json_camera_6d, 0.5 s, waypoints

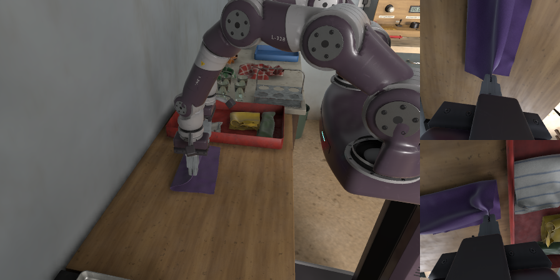R -11 -27 1063, 1 84 55, 19 -54 82, 3. L -50 90 889, 1 84 55, 99 7 -14, 3. Base. Camera 1419, -2 -84 -55
{"right": {"position": [-0.011, -0.027, 1.063], "rotation": [-0.982, -0.095, 0.164, 0.189, -0.538, 0.822], "gripper": 0.003}, "left": {"position": [-0.050, 0.090, 0.889], "rotation": [0.153, -0.544, 0.825, 0.988, 0.073, -0.136], "gripper": 0.003}, "base": [0.000, 0.000, 0.000]}

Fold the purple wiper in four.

{"right": {"position": [0.011, 0.000, 1.076], "rotation": [-0.984, -0.048, 0.171, 0.170, -0.534, 0.828], "gripper": 0.000}, "left": {"position": [-0.028, 0.116, 0.901], "rotation": [0.119, -0.524, 0.844, 0.991, 0.015, -0.130], "gripper": 0.000}, "base": [0.000, 0.000, 0.000]}
